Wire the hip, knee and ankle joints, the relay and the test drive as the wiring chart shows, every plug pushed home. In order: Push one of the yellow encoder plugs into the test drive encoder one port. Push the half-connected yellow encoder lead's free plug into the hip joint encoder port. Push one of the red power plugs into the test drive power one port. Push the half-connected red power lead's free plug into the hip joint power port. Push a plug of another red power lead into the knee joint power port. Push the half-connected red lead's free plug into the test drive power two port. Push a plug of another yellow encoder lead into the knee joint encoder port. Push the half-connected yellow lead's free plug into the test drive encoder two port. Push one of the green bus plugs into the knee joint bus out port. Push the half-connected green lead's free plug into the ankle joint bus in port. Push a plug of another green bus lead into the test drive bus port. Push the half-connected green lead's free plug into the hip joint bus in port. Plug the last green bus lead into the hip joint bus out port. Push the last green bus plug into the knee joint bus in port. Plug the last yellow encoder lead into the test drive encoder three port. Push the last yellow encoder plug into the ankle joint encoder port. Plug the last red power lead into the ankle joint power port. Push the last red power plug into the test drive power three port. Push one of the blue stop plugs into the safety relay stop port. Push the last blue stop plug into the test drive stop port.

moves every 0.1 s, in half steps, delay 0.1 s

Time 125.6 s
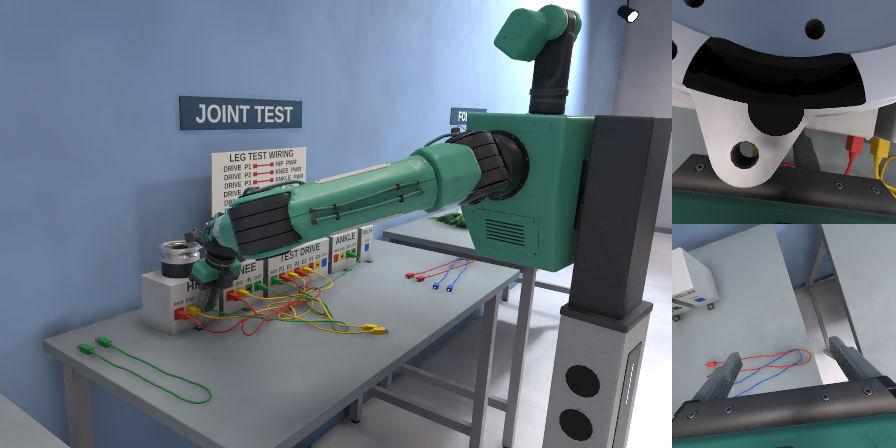C513 R604565710473593526570500571110e705522662 L424624548471593521559500581022e471548451

L510470493
L517452480
L526440456
L505452431500498500500
L463482412500496500500
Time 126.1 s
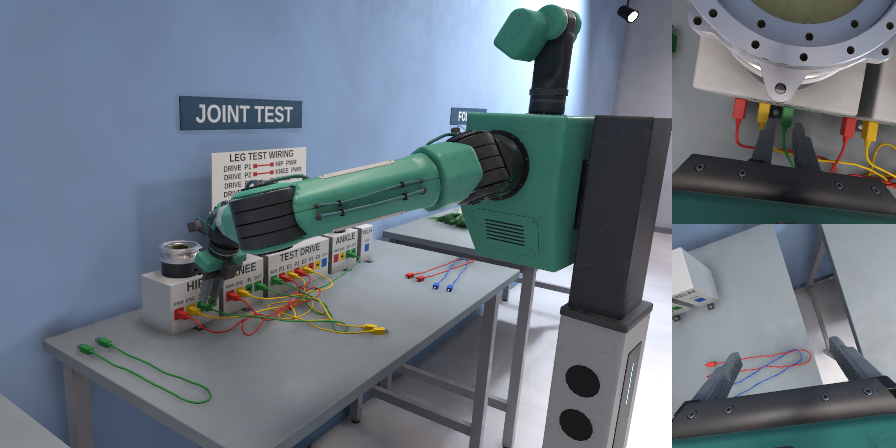C513 R604565710473593526570500571110e705522662 L427616543471593521559500581022e473544445

L420506410500496500500
L398512419501496501500
L388512429501496501500
L387510433501496501500e490502516
L384508439501496501500
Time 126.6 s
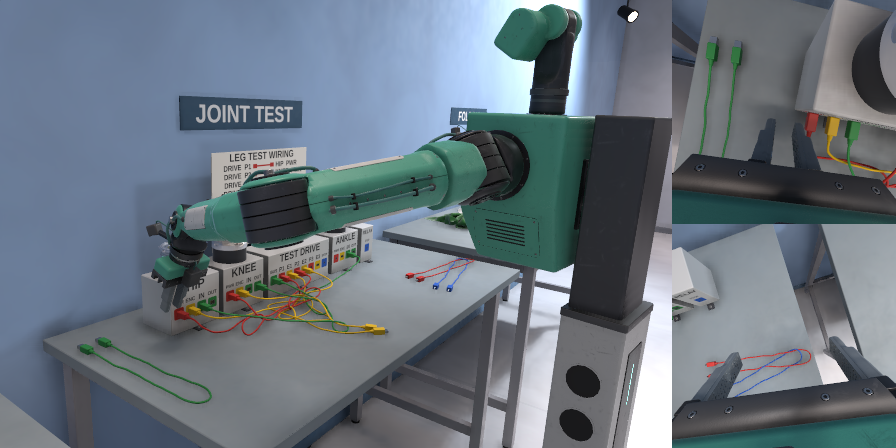C513 R604565710473593527570500571110e705522662 L404616520470593521556499583022e476540438

L381506448500496503500
L383512460499496501500
L389516474
L416522486
L456528494500498503500
